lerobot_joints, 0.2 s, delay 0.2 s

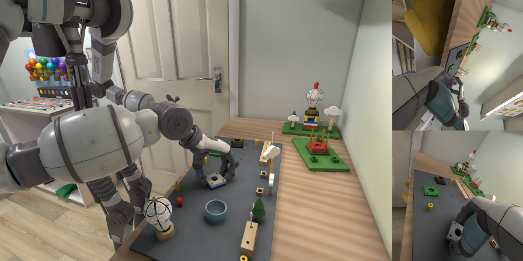R joints 19 47 -34 116 43 -57 4, 527 -181 31, 0 0 -100, 78 63 1, 48, tips 22 23 153, 30 92 154, 6 92 154. L joints -33 19 0 119 128 -44 40, 319 127 146, 30 -72 62, -69 29 66, 119, tips 21 14 152, 30 -130 154, 6 -130 154. Torso joints 563. Base. Camera 632 -689 415, -26 88 -40, 96 25 -7
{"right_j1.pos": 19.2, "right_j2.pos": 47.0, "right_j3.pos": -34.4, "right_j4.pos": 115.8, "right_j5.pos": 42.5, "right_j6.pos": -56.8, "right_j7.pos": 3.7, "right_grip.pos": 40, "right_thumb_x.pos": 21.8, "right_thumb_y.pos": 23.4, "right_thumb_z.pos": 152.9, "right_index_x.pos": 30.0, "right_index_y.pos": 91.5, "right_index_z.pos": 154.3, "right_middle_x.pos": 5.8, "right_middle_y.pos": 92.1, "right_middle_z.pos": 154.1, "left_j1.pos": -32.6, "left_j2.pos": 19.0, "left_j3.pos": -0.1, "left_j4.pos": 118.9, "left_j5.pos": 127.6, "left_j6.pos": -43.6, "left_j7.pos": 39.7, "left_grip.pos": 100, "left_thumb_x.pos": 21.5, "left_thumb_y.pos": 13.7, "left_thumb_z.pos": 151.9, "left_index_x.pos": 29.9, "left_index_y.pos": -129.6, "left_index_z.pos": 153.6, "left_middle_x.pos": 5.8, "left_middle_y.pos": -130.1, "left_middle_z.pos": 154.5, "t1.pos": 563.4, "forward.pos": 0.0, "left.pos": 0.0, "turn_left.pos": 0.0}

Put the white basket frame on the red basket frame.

{"right_j1.pos": 19.5, "right_j2.pos": 47.2, "right_j3.pos": -34.3, "right_j4.pos": 116.4, "right_j5.pos": 42.8, "right_j6.pos": -57.4, "right_j7.pos": 4.0, "right_grip.pos": 28, "right_thumb_x.pos": 21.6, "right_thumb_y.pos": 32.2, "right_thumb_z.pos": 151.9, "right_index_x.pos": 30.0, "right_index_y.pos": 85.6, "right_index_z.pos": 154.1, "right_middle_x.pos": 5.8, "right_middle_y.pos": 88.2, "right_middle_z.pos": 154.0, "left_j1.pos": -32.6, "left_j2.pos": 19.0, "left_j3.pos": -0.1, "left_j4.pos": 118.9, "left_j5.pos": 127.6, "left_j6.pos": -43.6, "left_j7.pos": 39.7, "left_grip.pos": 100, "left_thumb_x.pos": 21.5, "left_thumb_y.pos": 13.5, "left_thumb_z.pos": 151.9, "left_index_x.pos": 29.9, "left_index_y.pos": -129.7, "left_index_z.pos": 153.6, "left_middle_x.pos": 5.8, "left_middle_y.pos": -130.2, "left_middle_z.pos": 154.5, "t1.pos": 563.4, "forward.pos": -0.1, "left.pos": -0.1, "turn_left.pos": 0.0}
